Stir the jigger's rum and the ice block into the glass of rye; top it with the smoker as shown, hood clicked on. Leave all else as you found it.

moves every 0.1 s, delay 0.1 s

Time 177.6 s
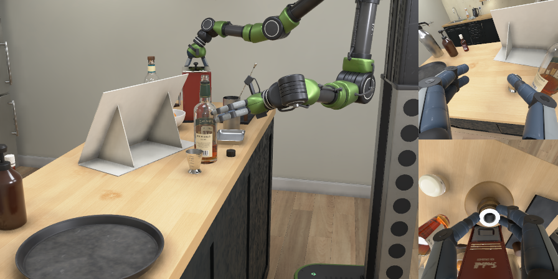C517 R489601852500600500599500512027t500478646i512522646m488523647e577541804 L508590608406533510519526595068t500543645i512458647m488458646e618576646

R501503499t500511496i500492498m500490497
Rt500513496i500491498m500489497
Rt500514496i500490498m500488497
hold
Rt500510497i500492499m500490498
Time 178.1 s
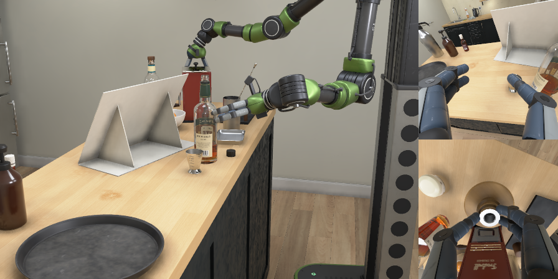C517 R489601852500600500599500512027t500478645i512522646m488524647e577541804 L508590608406533510519526595068t500543645i512458647m488458646e618576646

Rt500503499i500497500m500497499
R502501499t500499500i500501500m500501500
Rt500498500i500502500m500502500
Rt500497500i500503500m500503500
Rt500496500i500505501m500504500
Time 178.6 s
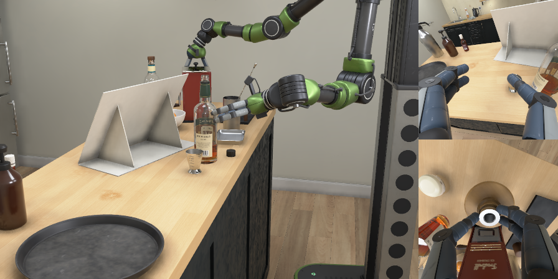C517 R488601852500600500599500512031t500476646i512523646m488526647e577541804 L508590608406533510519526595068t500543645i512458647m488458646e618576646

Rt500490500i500512501m500508500
Ri500514501m500506500
Ri500507500
R501499500i500501500
hold
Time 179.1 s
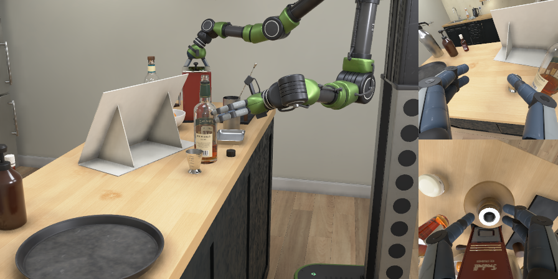C517 R489602852500600500599500512050t500466646i512534647m488533647e577542804 L508590608406533510519526595068t500543645i512458647m488458646e618576646

hold
R501493499
R502485499
R504473498
R510466496500499501500
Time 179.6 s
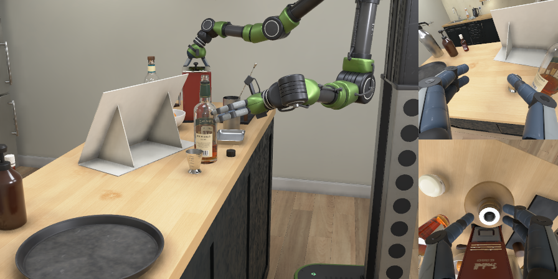C517 R489598852500600500599500512050t500466646i512533647m488533647e577542804 L508590608406533510519526595068t500543645i512458647m488458646e618576646

R525471490499497502500
R543482483498495502500
R557495477497493503500
R565504474496492503500
R568511472496492503500
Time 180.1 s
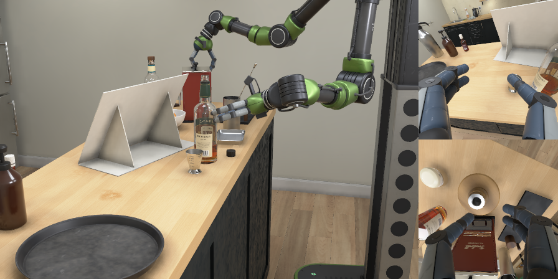C517 R503592846496600498598504518050t500466646i512533647m488533647e590555799 L508590608406533510519526595068t500543645i512458647m488458646e618576646

R567516470496491503500
R564519466497491502500
R560521461497491501500
R551522453499490500500
R542522445500489499500
